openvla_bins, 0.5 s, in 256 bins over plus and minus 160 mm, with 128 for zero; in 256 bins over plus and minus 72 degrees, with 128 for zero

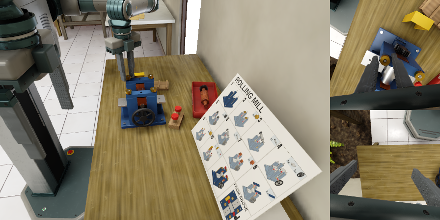R -219 29 425, 0 78 62, 2 -62 78, 128. L -154 -140 894, 0 79 62, 72 -43 54, 31. Base. Camera 1424, 0 -79 -62

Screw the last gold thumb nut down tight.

128 128 128 128 128 128 255 128 128 128 128 46 63 61 128 128 128
